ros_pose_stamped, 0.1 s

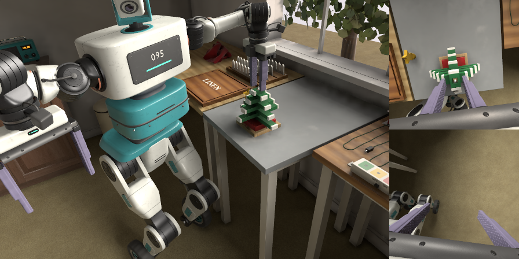R 289 -418 252, 0 0 -100, 0 -100 0, 128. L 286 333 179, 0 0 -100, 94 -34 0, 44. Base. Camera 831 -490 653, -63 55 -55, 71 70 -11
right_pose: {position: {x: 0.2889, y: -0.4181, z: 0.2523}, orientation: {x: -1.000, y: 0.000, z: 0.000, w: 0.000}}
right_gripper: {position: 0.1280}
left_pose: {position: {x: 0.2858, y: 0.3329, z: 0.1791}, orientation: {x: 0.818, y: 0.576, z: 0.000, w: 0.000}}
left_gripper: {position: 0.0435}
base: {forward: 0.0000, left: 0.0000, turn_left: 0.000}

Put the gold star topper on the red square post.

right_pose: {position: {x: 0.2888, y: -0.4181, z: 0.2522}, orientation: {x: -1.000, y: 0.000, z: 0.000, w: 0.000}}
left_pose: {position: {x: 0.2625, y: 0.3558, z: 0.1976}, orientation: {x: 0.821, y: 0.570, z: 0.000, w: 0.000}}
base: {forward: 0.0002, left: -0.0001, turn_left: 0.000}
